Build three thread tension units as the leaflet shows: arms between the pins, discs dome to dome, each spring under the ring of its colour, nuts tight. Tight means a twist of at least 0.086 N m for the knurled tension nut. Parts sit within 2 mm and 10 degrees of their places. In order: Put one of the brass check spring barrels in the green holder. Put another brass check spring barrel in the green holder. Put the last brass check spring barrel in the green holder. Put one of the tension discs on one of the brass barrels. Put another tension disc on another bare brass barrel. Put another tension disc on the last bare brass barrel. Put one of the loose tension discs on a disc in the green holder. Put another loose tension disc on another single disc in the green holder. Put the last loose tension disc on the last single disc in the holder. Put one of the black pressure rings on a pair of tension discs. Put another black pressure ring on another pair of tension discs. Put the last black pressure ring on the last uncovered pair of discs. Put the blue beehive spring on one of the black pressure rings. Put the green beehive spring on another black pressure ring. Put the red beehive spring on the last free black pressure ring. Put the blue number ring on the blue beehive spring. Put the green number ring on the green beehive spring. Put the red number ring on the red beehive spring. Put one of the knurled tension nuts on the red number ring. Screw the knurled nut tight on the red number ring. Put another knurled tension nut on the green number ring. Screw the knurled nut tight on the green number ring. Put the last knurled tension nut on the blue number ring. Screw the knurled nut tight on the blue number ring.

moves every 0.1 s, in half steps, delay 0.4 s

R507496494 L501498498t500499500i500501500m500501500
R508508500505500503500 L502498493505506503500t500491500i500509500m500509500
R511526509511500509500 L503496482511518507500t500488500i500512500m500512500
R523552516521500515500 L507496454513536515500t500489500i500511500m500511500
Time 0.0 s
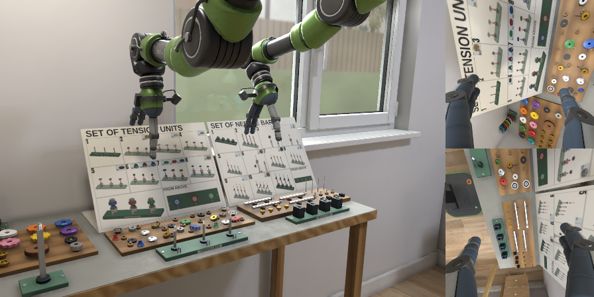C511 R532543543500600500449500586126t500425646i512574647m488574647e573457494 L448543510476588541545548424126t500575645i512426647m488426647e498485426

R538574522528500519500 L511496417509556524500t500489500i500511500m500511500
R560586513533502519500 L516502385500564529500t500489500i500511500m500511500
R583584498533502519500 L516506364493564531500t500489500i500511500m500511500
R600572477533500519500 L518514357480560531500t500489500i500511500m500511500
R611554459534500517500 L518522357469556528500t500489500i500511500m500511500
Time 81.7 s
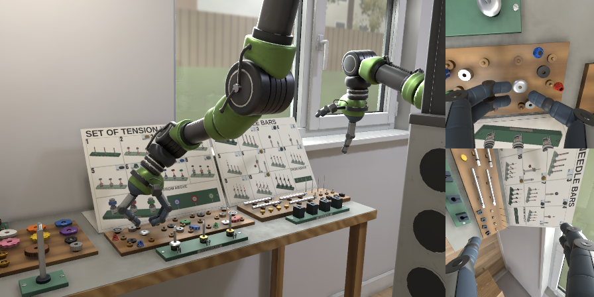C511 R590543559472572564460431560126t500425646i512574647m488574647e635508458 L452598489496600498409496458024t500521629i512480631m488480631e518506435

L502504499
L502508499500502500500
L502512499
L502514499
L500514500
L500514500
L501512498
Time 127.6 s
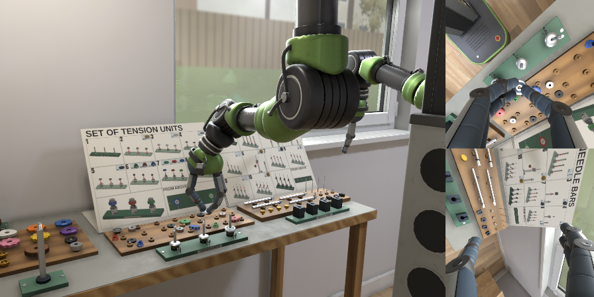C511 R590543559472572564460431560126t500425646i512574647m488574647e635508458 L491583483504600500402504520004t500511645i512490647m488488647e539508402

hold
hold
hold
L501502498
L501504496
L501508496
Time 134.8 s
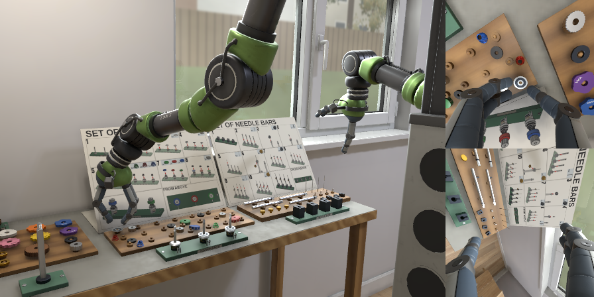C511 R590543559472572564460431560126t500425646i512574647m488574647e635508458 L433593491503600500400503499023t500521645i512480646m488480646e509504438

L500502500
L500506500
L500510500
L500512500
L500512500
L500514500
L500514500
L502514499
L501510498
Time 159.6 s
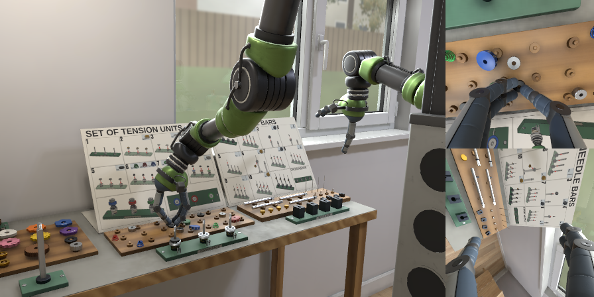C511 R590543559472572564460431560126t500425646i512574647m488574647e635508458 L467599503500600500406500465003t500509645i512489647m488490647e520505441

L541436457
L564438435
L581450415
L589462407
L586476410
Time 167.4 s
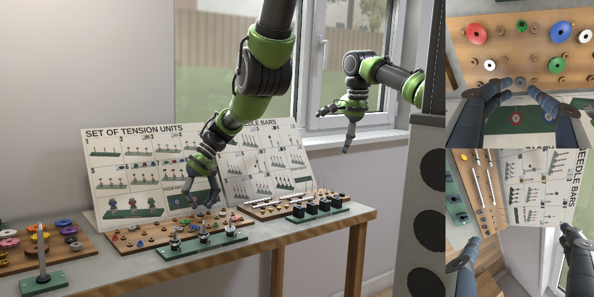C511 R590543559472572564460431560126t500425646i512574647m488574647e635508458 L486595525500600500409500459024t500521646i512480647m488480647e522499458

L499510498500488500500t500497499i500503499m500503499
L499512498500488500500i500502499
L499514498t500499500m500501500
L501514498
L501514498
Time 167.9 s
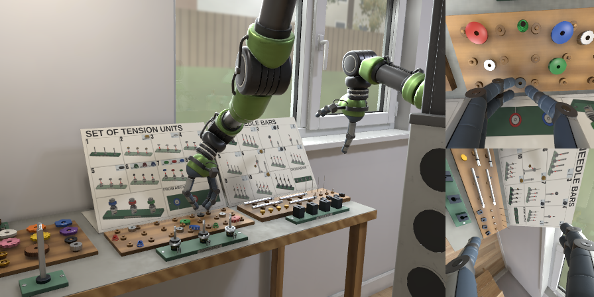C511 R590543559472572564460431560126t500425646i512574647m488574647e635508458 L486596525500600500410500456014t500516645i512485647m488485647e521498460

L501512498
L501510498
hold
hold
hold
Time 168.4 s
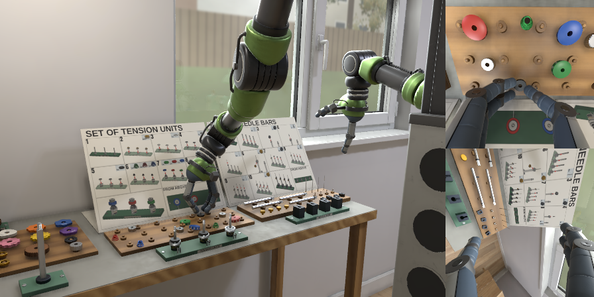C511 R590543559472572564460431560126t500425646i512574647m488574647e635508458 L486599525500600500412500453012t500515645i512486646m488486647e520495464

hold
Lt500495500i500504500m500505500
hold
Lt500495500i500504500m500505500
Lt500495500i500504500m500506500
Lt500495500i500499500m500502499
Lt500495500i500499500
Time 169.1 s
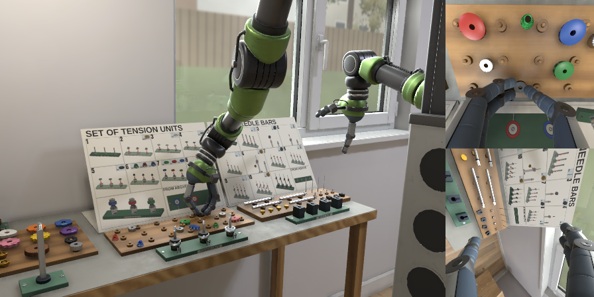C511 R590543559472572564460431560126t500425646i512574647m488574647e635508458 L486600525500600500412500453009t500514646i512488646m488488647e520495465

Lt500497499i500503499m500505498
Lt500495497i500506498m500508497
L501500498t500494496i500507498m500509497
L501496498
L499488496
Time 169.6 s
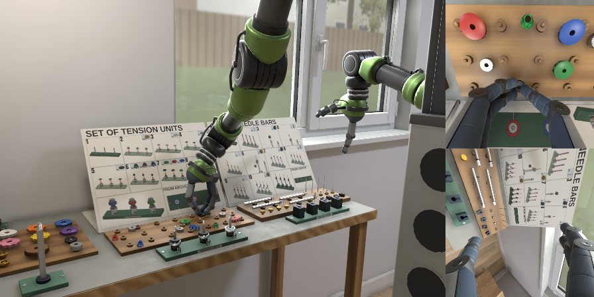C511 R590543559472572564460431560126t500425646i512574647m488574647e635508458 L486599525500600500412500453003t500509646i512488647m488489648e520495465

L499476496
L502462493
L511450482
L522442462
L538440437
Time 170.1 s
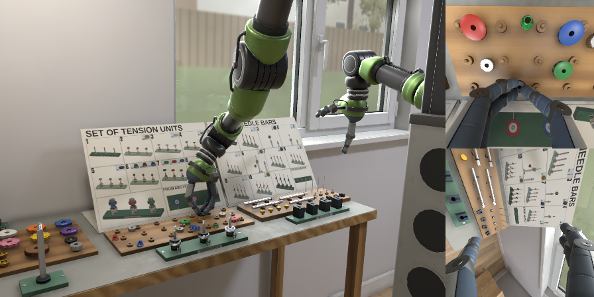C511 R590543559472572564460431560126t500425646i512574647m488574647e635508458 L486598525500600500412500453003t500510645i512490647m488490647e521496463

L550446414
L558456399
L562468392
L565478389
L563486394
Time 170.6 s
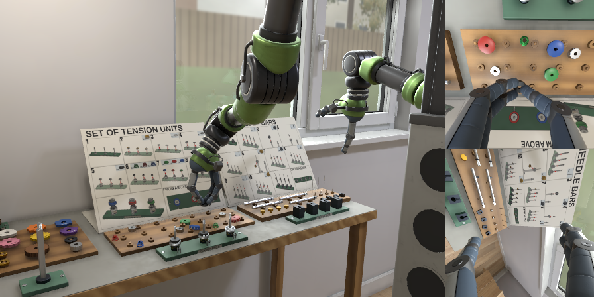C511 R590543559472572564460431560126t500425646i512574647m488574647e635508458 L491588518500600500412500453003t500510645i512490647m488490648e526504446

L556492406
L542498425
L530502447
L519504465
hold
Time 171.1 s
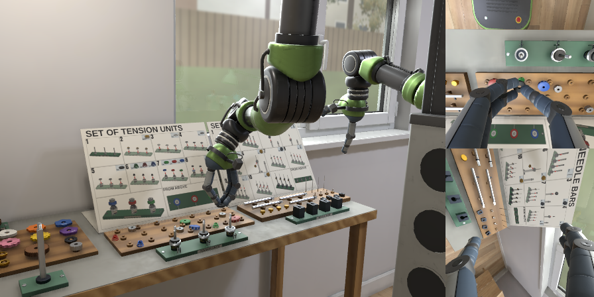C511 R590543559472572564460431560126t500425646i512574647m488574647e635508458 L503583497500600500412500453003t500510645i512490647m488490648e532509422

hold
L503500497
hold
hold
hold
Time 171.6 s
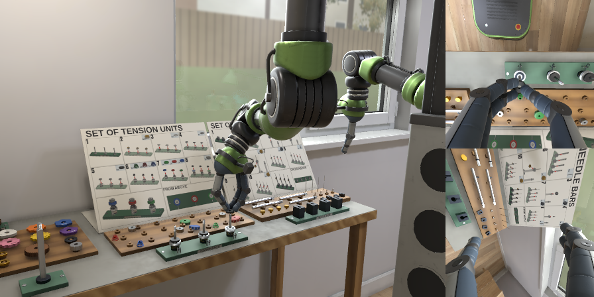C511 R590543559472572564460431560126t500425646i512574647m488574647e635508458 L507583490500600500412500453003t500510645i512490647m488490648e533510415

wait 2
L499502498501498502500
L499504496
L501508496
L501512498499500502500
L504514499494500508500
L504514501493500512500
L504512501
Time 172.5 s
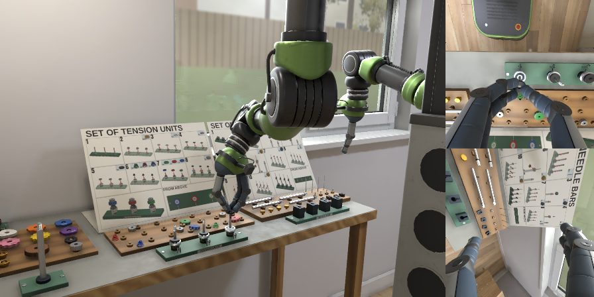C511 R590543559472572564460431560126t500425646i512574647m488574647e635508458 L507584490500600500412500452003t500510645i512490647m488490648e533510415

L502510499496500501500
L496508499496500487500
L493504498500500479500
L494502495511500480500
L498500494519500492500
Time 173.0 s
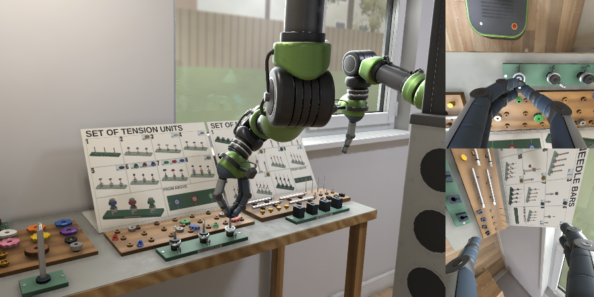C511 R590543559472572564460431560126t500425646i512574647m488574647e635508458 L507587490494600497412493452003t500510645i512490647m488490647e533510417

L502500493519500509500
L505502496510500518500
L506502500493500519500
L503504503484500511500
L501508502491500498500
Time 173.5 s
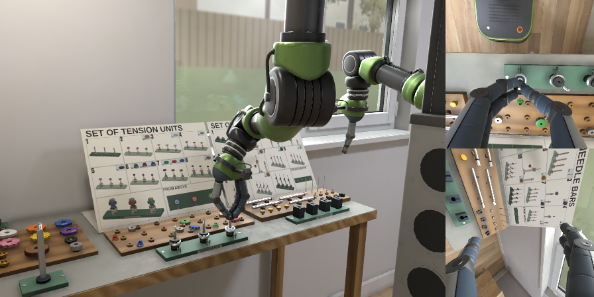C511 R590543559472572564460431560126t500425646i512574647m488574647e635508458 L507588490503600503412504452003t500510645i512490647m488491647e534510414

L498510499499500490500
L499514496
L499514496
L501514496
L501516498
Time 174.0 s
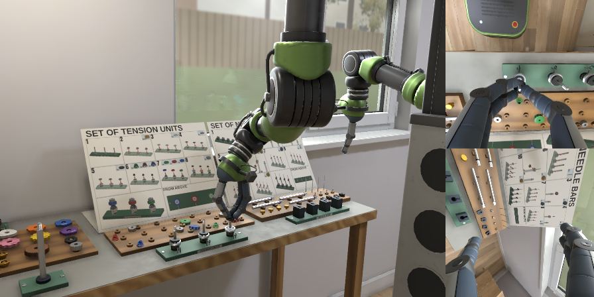C511 R590543559472572564460431560126t500425646i512574647m488574647e635508458 L507589490497600499412497452002t500510645i512490647m488492647e533510416

L501516498
L501516498
L501514498
L501512498
hold
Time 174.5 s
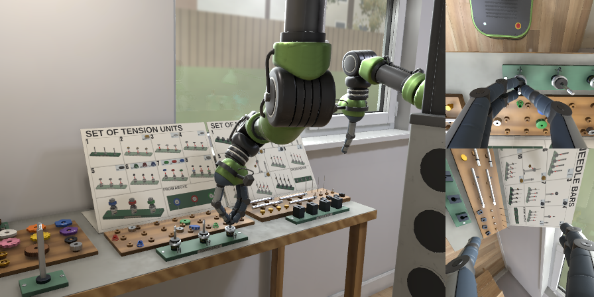C511 R590543559472572564460431560126t500425646i512574647m488574647e635508458 L507591490500600500412500452002t500510645i512490647m488492647e533510417

hold
hold
hold
Lt500497498i500502498m500503498
Lt500504500i500496499m500495499
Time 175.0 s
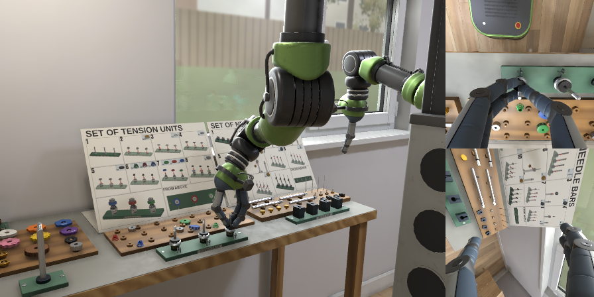C511 R590543559472572564460431560126t500425646i512574647m488574647e635508458 L507594490500600500412500452002t500510645i512490647m488492647e533510417

Lt500510500i500491499m500490499
Lt500511501i500490500m500489500
Lt500510501i500493501
Lt500504500
Lt500501500
Lt500499500
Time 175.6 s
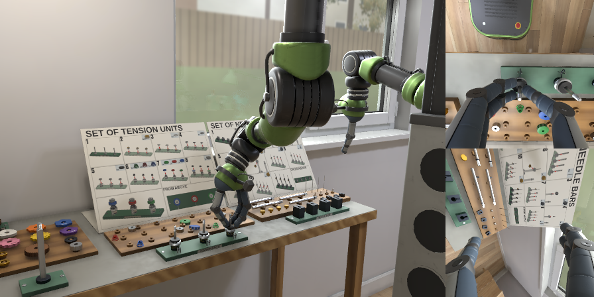C511 R590543559472572564460431560126t500425646i512574647m488574647e635508458 L507594490500600500412500452016t500518645i512483646m488484646e533510417

L499490498
L499478498
L499456498
L494438495500498500500
L464444485500488500500
L426462474500476500500
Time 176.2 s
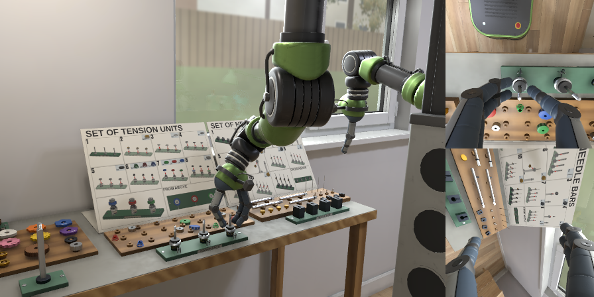C511 R590543559472572564460431560126t500425646i512574647m488574647e635508458 L507592490500600500412500452024t500521646i512480647m488480647e533510417

L396484464500470500500
L382496460500472500500
L377502459501476502500
L377506457501478502500
L376512455499478502500
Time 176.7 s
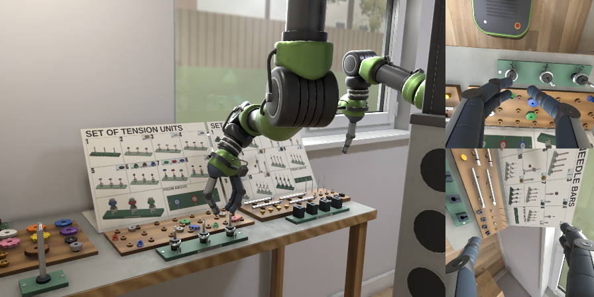C511 R590543559472572564460431560126t500425646i512574647m488574647e635508458 L498584487500600500417500444023t500521646i512480647m488480647e533510415

L376516455499478502500
L377522457499476502500
L379528458501476502500
L396534464501478502500
L416538471501480502500
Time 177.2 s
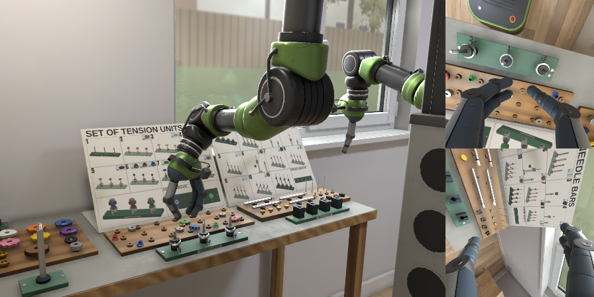C511 R590543559472572564460431560126t500425646i512574647m488574647e635508458 L471586478500600500429500430023t500521646i512480647m488480647e531510420

L446538480
L469532488
L488520493
hold
hold
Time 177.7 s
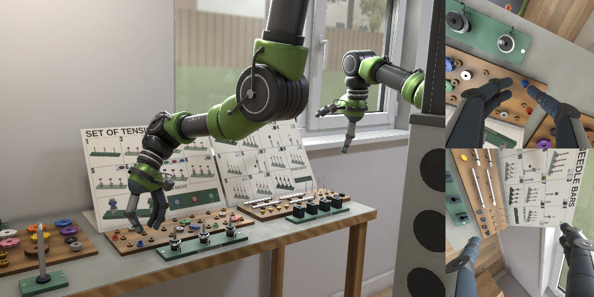C511 R590543559472572564460431560126t500425646i512574647m488574647e635508458 L453593472500600500439501421023t500521646i512480647m488480647e522508428

hold
L502500499t500496500i500504500m500503500
L502504499t500495500i500506500m500505500
L500510500t500495500
L500512500t500498499i500502499m500501499
L500514500t500499500i500501500m500502500
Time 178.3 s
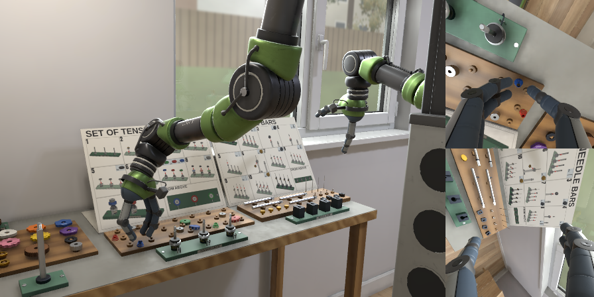C511 R590543559472572564460431560126t500425646i512574647m488574647e635508458 L452595472500600500439500421023t500521646i512480647m488480647e520508429

L502514499t500499500i500501500
L502514499
L502512499
L502512499
L500510500
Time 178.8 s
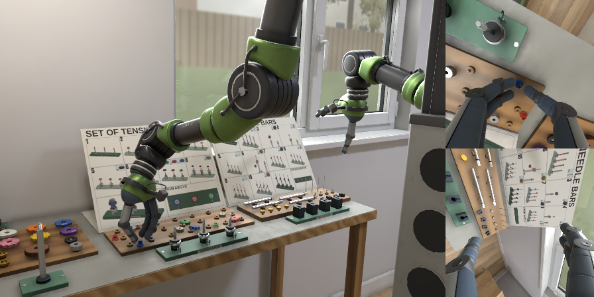C511 R590543559472572564460431560126t500425646i512574647m488574647e635508458 L452598472500600500439500421014t500516645i512485647m488485646e519508430

hold
L501502498
hold
hold
Lt500496500i500504500m500504500
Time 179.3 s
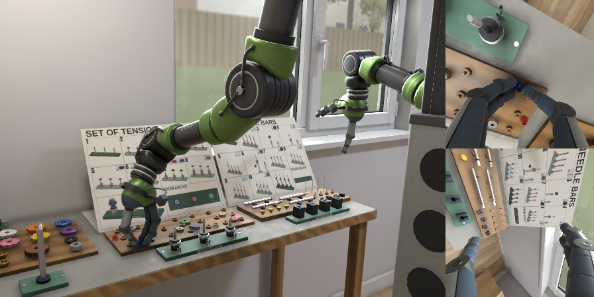C511 R590543559472572564460431560126t500425646i512574647m488574647e635508458 L452600472500600500439500421012t500515645i512486647m488486647e518507431

Lt500495500i500505500m500505500
Lm500505500
L501502498498500499500t500495500i500506500m500505500
Lt500495500i500507499m500505500
Lt500500499i500507499m500501500
Lt500498499i500504498m500502499
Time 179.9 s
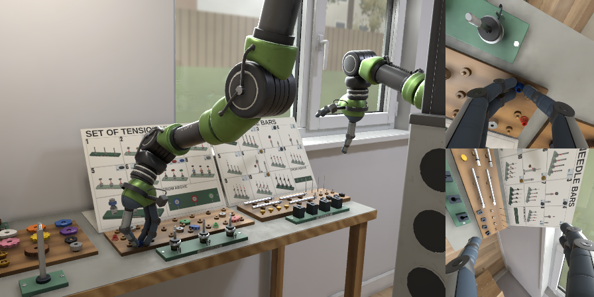C511 R590543559472572564460431560126t500425646i512574647m488574647e635508458 L452600472500600501439500421006t500511645i512487647m488489647e518507431

Lt500496498i500504498m500504498
hold
L501500496
L501498496
L501496496
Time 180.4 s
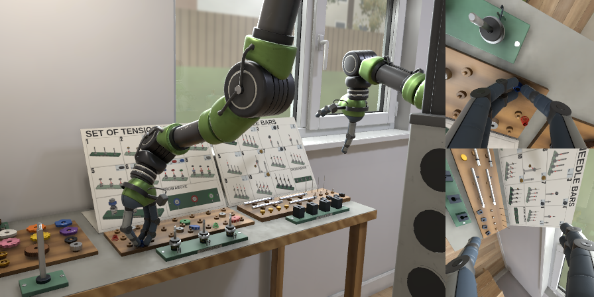C511 R590543559472572564460431560126t500425646i512574647m488574647e635508458 L452600472500600500439500421003t500510646i512489647m488491647e518507431

L501492498
L501484498
L502476499
L504466499502500499500
L508456498
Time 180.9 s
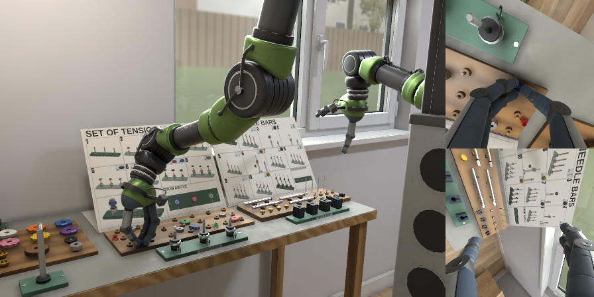C511 R590543559472572564460431560126t500425646i512574647m488574647e635508458 L452600472500600499439500421002t500509645i512490647m488491647e518507431

L517450495504498499500
L527446492503500497500
L545448489505500496500
L558452485505500496500
L570462483507500496500
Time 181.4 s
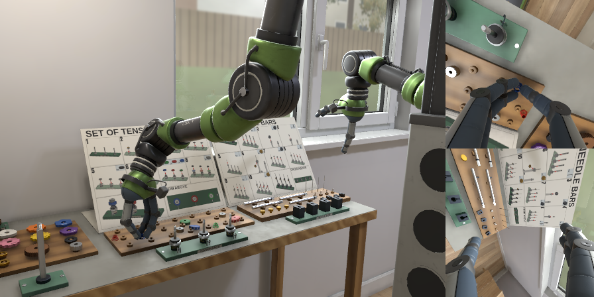C511 R590543559472572564460431560126t500425646i512574647m488574647e635508458 L453592471501600501439501421001t500509645i512490647m488491647e521508428

L576472482507500494500
L570484483507500494500
L560492484505500494500
L543500489505500494500
L529502492
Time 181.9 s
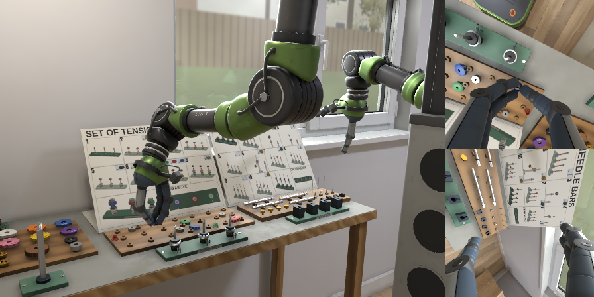C511 R590543559472572564460431560126t500425646i512574647m488574647e635508458 L464584469503600504439505421001t500509645i512490647m488491647e530510419

L517502495
hold
Li500502500m500505498
L501500498
hold
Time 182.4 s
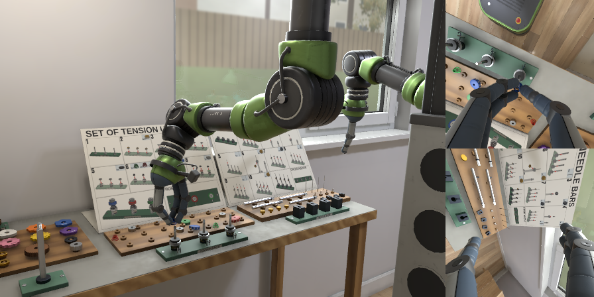C511 R590543559472572564460431560126t500425646i512574647m488574647e635508458 L473584467506600507439509421001t500509645i512490647m488491647e535510413

hold
hold
hold
L501500498
L501502498
